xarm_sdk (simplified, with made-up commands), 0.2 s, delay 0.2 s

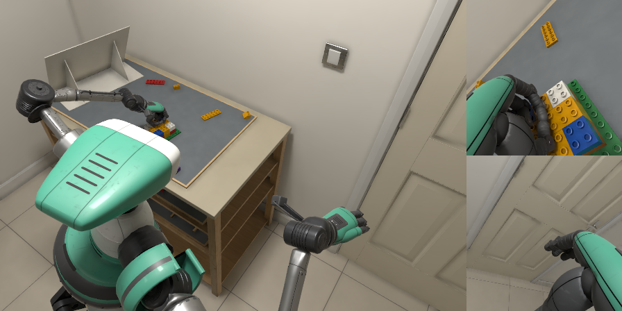R 470 -355 330, 27 0 -96, 96 1 27, 96, tips 15 -12 123, 21 106 124, 4 106 125, -13 107 122, -28 104 102. L 407 538 56, 2 0 -100, -98 -17 -2, 0, tips 18 -40 105, 21 -52 106, 7 -44 66, -10 -41 58, -22 -41 53. Base. Camera 1 -565 1071, 41 55 -73, 82 -58 2
right.set_servo_cartesian([470.1, -355.1, 329.8, 164.2, 0.2, 90.8])
right.set_gripper_position(850)
right.move_thumb(15.0, -12.0, 123.1)
right.move_index(21.1, 105.6, 124.2)
right.move_middle(4.0, 106.3, 125.3)
right.move_ring(-12.5, 106.7, 121.6)
right.move_little(-28.1, 104.4, 102.2)
left.set_servo_cartesian([406.7, 538.3, 55.8, -179.0, 0.1, -79.9])
left.set_gripper_position(0)
left.move_thumb(17.6, -39.9, 104.8)
left.move_index(20.8, -51.6, 105.9)
left.move_middle(6.7, -44.0, 65.8)
left.move_ring(-9.7, -41.1, 58.4)
left.move_little(-21.6, -41.2, 52.6)
base.move(0.0, 0.0, 0.0)

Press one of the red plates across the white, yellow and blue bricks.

right.set_servo_cartesian([469.0, -356.2, 329.9, 164.2, 0.2, 90.7])
left.set_servo_cartesian([406.4, 542.5, 85.0, -179.0, 0.3, -78.9])
left.set_gripper_position(130)
left.move_thumb(17.1, -25.8, 106.1)
left.move_index(17.4, -68.2, 107.4)
left.move_middle(6.7, -43.0, 73.8)
left.move_ring(-9.8, -40.6, 64.8)
left.move_little(-20.6, -39.1, 59.6)
base.move(-0.2, 0.0, 0.0)
